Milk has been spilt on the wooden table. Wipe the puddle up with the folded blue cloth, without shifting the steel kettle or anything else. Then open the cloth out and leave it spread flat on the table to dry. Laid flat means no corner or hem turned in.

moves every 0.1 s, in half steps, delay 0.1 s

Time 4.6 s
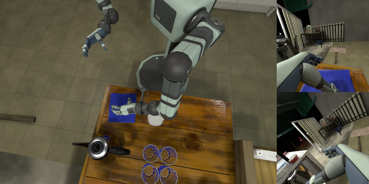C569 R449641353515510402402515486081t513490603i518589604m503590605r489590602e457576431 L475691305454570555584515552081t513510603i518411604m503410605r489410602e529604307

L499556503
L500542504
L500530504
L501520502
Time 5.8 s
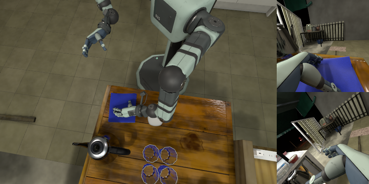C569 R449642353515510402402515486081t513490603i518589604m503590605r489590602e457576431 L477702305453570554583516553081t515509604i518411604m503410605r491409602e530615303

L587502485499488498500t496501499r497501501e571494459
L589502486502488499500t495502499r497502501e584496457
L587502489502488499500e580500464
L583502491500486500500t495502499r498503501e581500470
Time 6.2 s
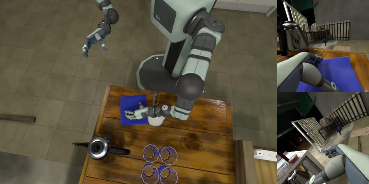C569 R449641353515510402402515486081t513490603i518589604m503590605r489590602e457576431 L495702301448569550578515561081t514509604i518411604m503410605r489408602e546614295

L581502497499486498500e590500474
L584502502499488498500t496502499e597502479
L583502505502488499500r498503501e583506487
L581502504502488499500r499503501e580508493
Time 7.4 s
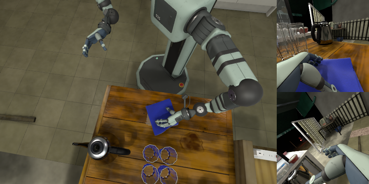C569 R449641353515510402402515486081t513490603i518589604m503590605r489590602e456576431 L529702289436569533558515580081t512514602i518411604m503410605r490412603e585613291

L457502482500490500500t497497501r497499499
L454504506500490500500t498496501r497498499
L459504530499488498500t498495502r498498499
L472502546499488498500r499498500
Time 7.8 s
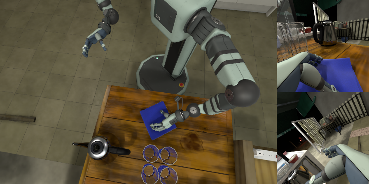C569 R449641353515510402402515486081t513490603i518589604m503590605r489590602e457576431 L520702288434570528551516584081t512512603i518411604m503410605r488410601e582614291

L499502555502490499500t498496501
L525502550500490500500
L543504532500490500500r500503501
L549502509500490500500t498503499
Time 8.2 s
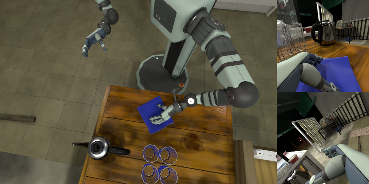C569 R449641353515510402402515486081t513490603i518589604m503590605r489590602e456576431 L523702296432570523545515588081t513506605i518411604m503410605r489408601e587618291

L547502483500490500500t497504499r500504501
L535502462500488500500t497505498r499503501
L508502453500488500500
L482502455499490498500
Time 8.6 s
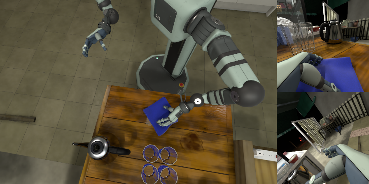C569 R449641353515510402402515486081t513490603i518589604m503590605r489590602e457576431 L529702290430569517537515592081t513512602i518411604m503410605r490412602e589617292

L462502470499490498500t497499500
L451502491500488500500
L451502518500488500500t498497501r498499500
L463502541500490500500t498497501r498499500
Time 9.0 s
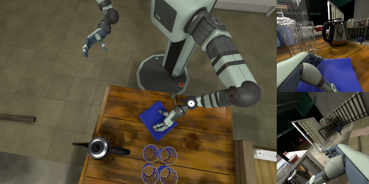C569 R449642353515510402402515486081t513490603i518589604m503590605r489590602e457576431 L520702287429569511529515594081t512512602i518411604m503410605r489410602e586618291

L487502554500490500500
L513502556500490500500t499499500r499501501e535552507
L536502540500490500500e560548516
L550502519500490500500e573532524
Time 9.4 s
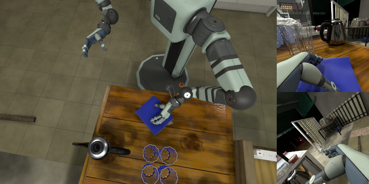C569 R449642353515510402402515486081t513490603i518589604m503590605r489590602e457576431 L522702296428570506522515596081t514508604i518411604m503410605r489408602e593628292

L552502491500490500500t495502499r499503501
L543502469500490500500t495503498
L519502454500488500500t494502498
L492502450501488497500
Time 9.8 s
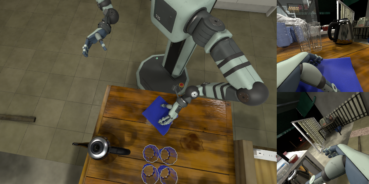C569 R449641353515510402402515486081t513490603i518589604m503590605r489590602e457576431 L529702291428569500514515598081t512512602i518411604m503410605r490411603e601626295

L469502462501488497500
L452502477499490498500
L444502492500492500500t498496501
L437502501500494500500t498495502r498499499
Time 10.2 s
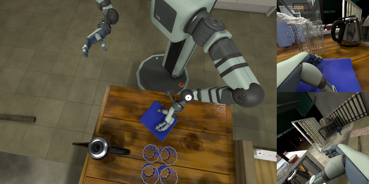C569 R449641353515510402402515486081t513490603i518589604m503590605r489590602e457576431 L521702285428570495507515599081t510513601i518411604m503410605r489411603e593626292

L432504508500494500500t499495502
L431504515500494500500
L429504523499494498500t498496501
L425502529497494499500r500502501
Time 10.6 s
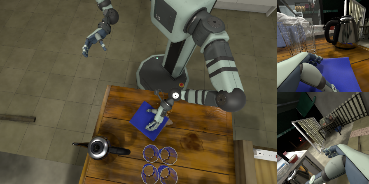C569 R449641353515510402402515486081t513490603i518589604m503590605r489590602e457576431 L506702287429570492502514599081t511509603i518411604m503410605r488408601e576627289

L420502536498496501500
L416504543500496500500t499499500
L415504550500494500500r500503501
L422502553498494501500
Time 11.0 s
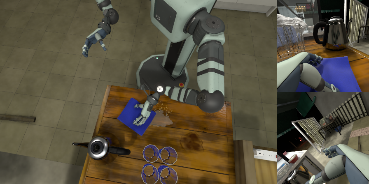C569 R449641353515510402402515486081t513490603i518589604m503590605r489590602e457576431 L489702295429570489498514599081t512507604i518411604m503410605r489408601e562632290

L449502537r500504502
hold
hold
L500502504
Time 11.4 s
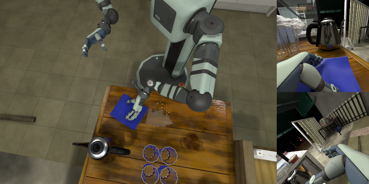C569 R449641353515510402402515486081t513490603i518589604m503590605r489590602e457576431 L483702299429569487497515599081t513507604i518411604m503410605r489409602e557635292

Lr500503501
hold
hold
Lt498501499r500503500
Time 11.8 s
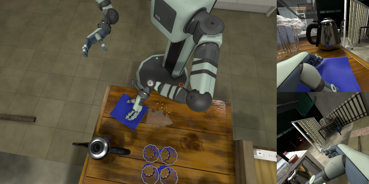C569 R449641353515510402402515486081t513490603i518589604m503590605r489590602e457576431 L483702299429569487497515599081t512507604i518411604m503410605r490410603e556635292

hold
hold
Lt498500499
hold
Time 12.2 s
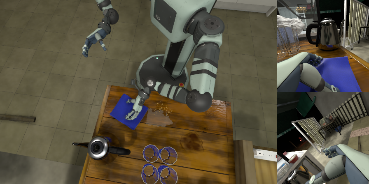C569 R449641353515510402402515486081t513490603i518589604m503590605r489590602e457576431 L483702299429569487497515599081t512507603i518411604m503410605r490411602e556635292

Lt498499500r499502501
Lt498498500
hold
Lt498499500
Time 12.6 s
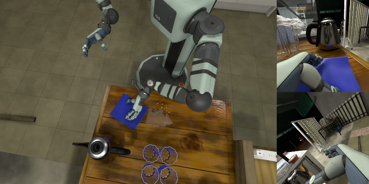C569 R449641353515510402402515486081t513490603i518589604m503590605r489590602e457576431 L483702299429569487497515599081t512507602i518411604m503410605r490410602e556635292

hold
Lr499502500
hold
hold
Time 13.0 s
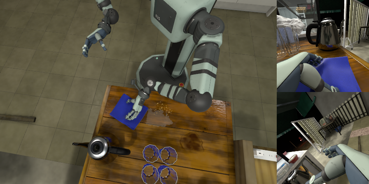C569 R449641353515510402402515486081t513490603i518589604m503590605r489590602e457576431 L483702299429569487497515599081t512507603i518411604m503410605r490410602e556635292

hold
hold
Lt499499500r499501501
hold
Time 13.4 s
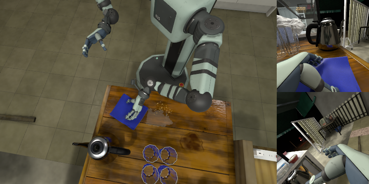C569 R449641353515510402402515486081t513490603i518589604m503590605r489590602e457576431 L483702299429569487497515599081t512507603i518411604m503410605r490410602e556635292

hold
Lt499500500
Lr499502501
hold
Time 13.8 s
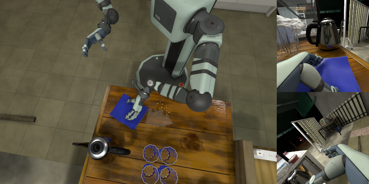C569 R449641353515510402402515486081t513490603i518589604m503590605r489590602e457576431 L483702299429569487497515599081t512506603i518411604m503410605r490410602e556635292

hold
hold
hold
hold
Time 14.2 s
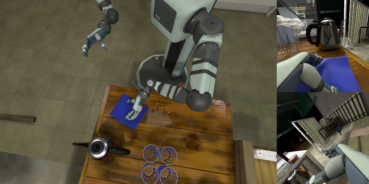C569 R449641353515510402402515486081t513490603i518589604m503590605r489590602e457576431 L483702299429569487497515599081t512507603i518411604m503410605r489410602e556635292

Lt500499500
hold
hold
Lr499501500
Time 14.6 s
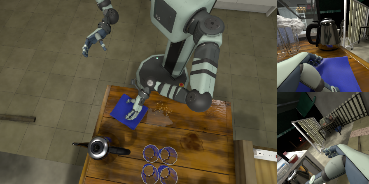C569 R449641353515510402402515486081t513490603i518589604m503590605r489590602e457576431 L483702299429569487497515599081t513506602i518411604m503410605r489410602e556635292

hold
hold
hold
hold
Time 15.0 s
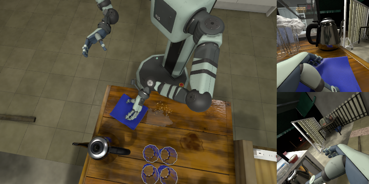C569 R449641353515510402402515486081t513490603i518589604m503590605r489590602e457576431 L483702299429569487497515599081t513506602i518411604m503410605r489410602e556635292

hold
hold
hold
hold
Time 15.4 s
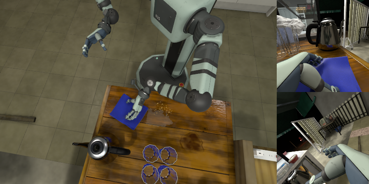C569 R449641353515510402402515486081t513490603i518589604m503590605r489590602e457576431 L483702299429569487497515599081t513506602i518411604m503410605r489410602e556635292

hold
hold
L500482509
L501464515499504498500t500501500
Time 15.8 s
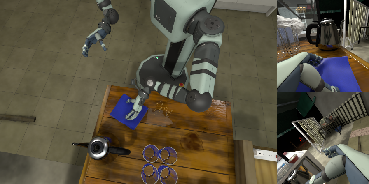C569 R449642353515510402402515486081t513490603i518589604m503590605r489590602e457576431 L483701300429570487497515599081t513506602i518411604m503410605r489410602e556635292

L500464522495516494500t500502501
L500474531490530489500t500504501r501499500
L500482545486542487500
L501488558483548484500t500502500
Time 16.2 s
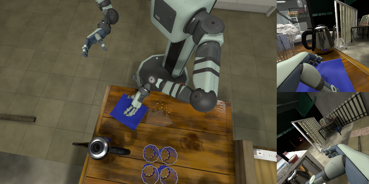C569 R449641353515510402402515486081t513490603i518589604m503590605r489590602e457576431 L482695306433574497518521596081t512510603i518411604m503410605r489410602e557627291

L500492574482550482500e446452514
L500494579485548483500e457466517
L502496553490530489500e475482508
hold
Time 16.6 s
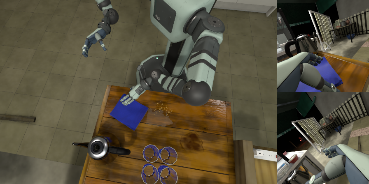C569 R449641353515510402402515486081t513490603i518589604m503590605r489590602e457576431 L482694320442581508550527582081t512510603i518411604m503410605r490410602e548618294

L505502504500502500500
hold
hold
hold
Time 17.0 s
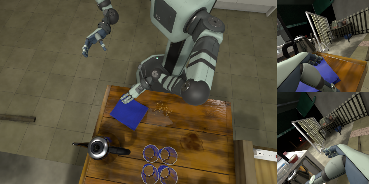C569 R449641353515510402402515486081t513490603i518589604m503590605r489590602e457576431 L482694320443581508550527582081t512510603i518411604m503410605r490410602e548618294

hold
hold
L505500504
hold
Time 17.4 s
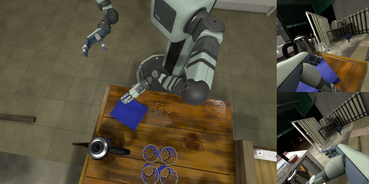C569 R449641353515510402402515486081t513490603i518589604m503590605r489590602e457576431 L482694320442581508550527582081t512510603i518411604m503410605r490410602e547618294

hold
hold
Lm500501500
Li498500500m500513500r500507501
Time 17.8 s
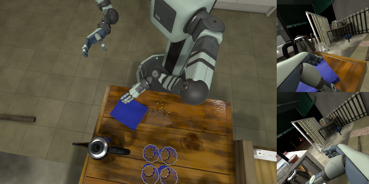C569 R449641353515510402402515486081t513490603i518589604m503590605r489590602e457576431 L482694321442581508550527582081t512510603i518411604m503411605r490410602e547619294

Li497500500m500540488r500533497
Li496500500m501547471r501554475
Lm502537460r502547458
Li498500500m502516468r502524460
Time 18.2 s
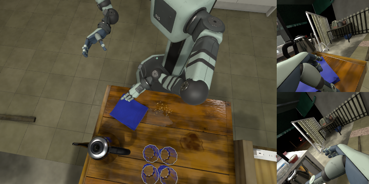C569 R449641353515510402402515486081t513490603i518589604m503590605r489590602e457576431 L482694321442581508550527582063t512510603i514411604m504459579r491462581e547619294

Lr501505475
Lr500499491
Lr500500496
Lt500497501i499503501r500500498
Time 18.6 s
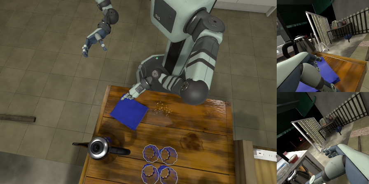C569 R449641353515510402402515486081t513490603i518589604m503590605r489590602e457576431 L482694321442581508550527582061t512510603i513411604m505463563r491466557e547619294

L501500502t500494501i499506501
Lt500491501i500509501
L501502502t500489501i500511501
L501504502t500489500i500511500
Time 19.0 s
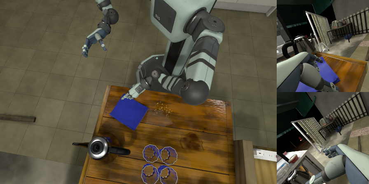C569 R449641353515510402402515486081t513490603i518589604m503590605r489590602e457576431 L482694320442581508550527582047t513501605i513421605m505463563r492466556e547619294

L501506502t500489500i500511500
L501506502t500490500i500511500
L501506502t500490500i500511500
L501506502t500490500i500505500
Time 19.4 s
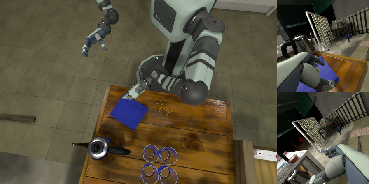C569 R449641353515510402402515486081t513490603i518589604m503590605r489590602e457576431 L481696320442581508550527582028t513489605i512434605m505463563r492466556e547620294

L503506501i500505500
L503508501t500500499i500505499m500500499
L501510502t500501500i500502500m500501500
L501508502t500501500
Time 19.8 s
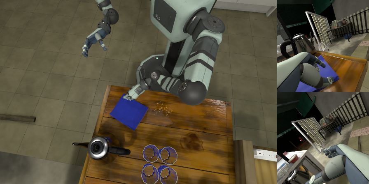C569 R449641353515510402402515486081t513490603i518589604m503590605r489590602e457576431 L481698320442581508550527582021t513484604i513440605m505463562r492466556e545621295

L502508504t501494499i501504499m500500499r500500499
L504510503t500499500i500501500m500499500r500499500
L504510503t500498500i500502500r500499500
L501510502i500498501m500500501r500500501
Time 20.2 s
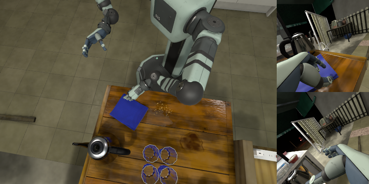C569 R449641353515510402402515486081t513490603i518589604m503590605r489590602e457576431 L481700320442581508550527582018t513482604i513441605m505463562r492466555e543622295

L502514504i500499500
L504516503
L504516503
L504512503
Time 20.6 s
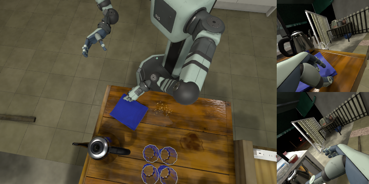C569 R449641353515510402402515486081t513490603i518589604m503590605r489590602e457576431 L481703320442581508550527582017t513481604i513440605m505463563r492466556e541625296

hold
L501506502t499502500
Lt498503500
hold
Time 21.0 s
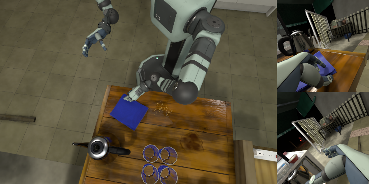C569 R449641353515510402402515486081t513490603i518589604m503590605r489590602e457576431 L481703320442581509550527582016t514479604i513440605m505463563r492466556e541626296

L500502500t497504501
L499498498t497505501
L497496495t496505501
L495496491
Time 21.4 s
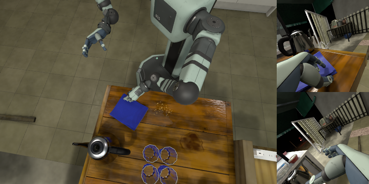C569 R449642353515510402402515486081t513490603i518589604m503590605r489590602e457576431 L481703320442581509550527582019t514483605i513440605m505463563r492466556e542625296

L495498494504500498500
L495500496508500494500t497501500
L497498495513500491500t497500500
L501498493517500489500e551482485
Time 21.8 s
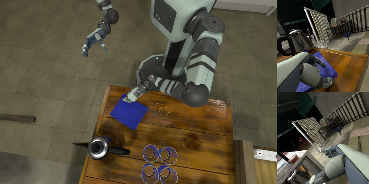C569 R449641353515510402402515486081t513490603i518589604m503590605r489590602e457576431 L479703318445583513551520583021t511485605i513440605m505463563r492466556e553623292

L501498493524500485500t500498500e527468495
L501498493527500482500t502498500
L501498493520500486500
L504500498507500492500
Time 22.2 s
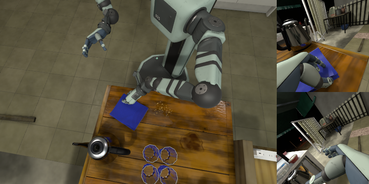C569 R449641353515510402402515486081t513490603i518589604m503590605r489590602e456576431 L479703317454584528552501585019t512483605i513440605m505463563r492466556e557617291

L503500501t501499500
hold
hold
hold
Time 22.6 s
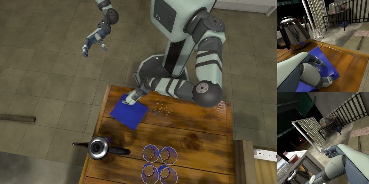C569 R449641353515510402402515486081t513490603i518589604m503590605r489590602e456577431 L479703317455585528552500585019t512482605i513440605m505463563r492466556e557617291

hold
L500498500
hold
hold
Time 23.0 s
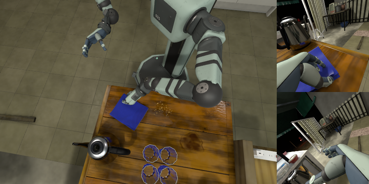C569 R449641353515510402402515486081t513490603i518589604m503590605r489590602e456576431 L479703317455585528553500585019t512482605i513440605m505463563r492466556e557616291

L500500500t500498500
L499500498t500494500i499504500
L498500496
L498498496t500494499i500504500
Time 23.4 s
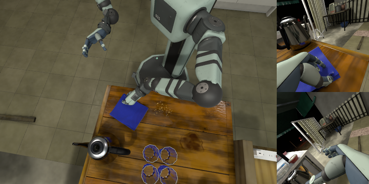C569 R449641353515510402402515486081t513490603i518589604m503590605r489590602e456576431 L479703316455585528552500585013t512478605i512442605m506463563r492466556e556616292

L498498496t500495500i500504500
L498498496t500496500i500504500
L498498496t500497500i500504500
L498500496t500495500i501504500
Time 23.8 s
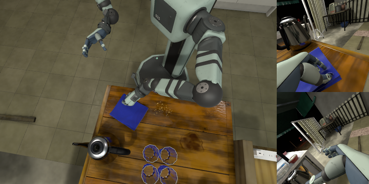C569 R449641353515510402402515486081t513490603i518589604m503590605r489590602e456577431 L478703315455585528553500585006t513474605i513447605m506463563r492466556e557616292

L498500496t500495500i501504500
L499498498t500495500i500504500
L497498499t500495500i500504500
Lt500495500i500504500
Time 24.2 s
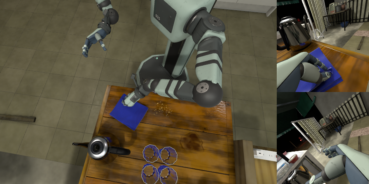C569 R449641353515510402402515486081t513490603i518589604m503590605r489590602e456577431 L478703314455585528553500585000t513469605i513451605m506463563r492466556e556616292

L501500502t500494500i501505500
Lt500493500i501505500
Lt500492499i501506499
L501496502i501508498
